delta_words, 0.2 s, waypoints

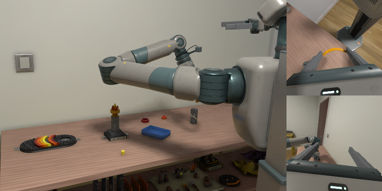R 412 9 1439, -99 7 12, 11 -8 99, 128. L 269 324 1280, 43 89 -14, -31 0 -95, 103. Base. Camera 552, 0 25 97, 100 -2 0

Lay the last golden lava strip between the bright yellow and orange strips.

R left 1 tipaway 0 L left 55 up 1 near 5 ccw 18 close 8 B500500500
